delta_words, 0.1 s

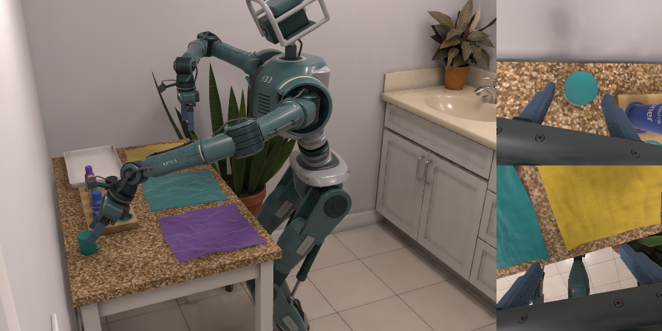R -228 625 1810, 0 100 0, -29 0 96, 110. L -424 726 1210, -61 79 -10, -15 1 99, 66. Base. Camera 785, 0 40 91, 100 1 0

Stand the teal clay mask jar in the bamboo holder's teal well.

L left 10 down 14 near 1 tipaway 0 B500500500
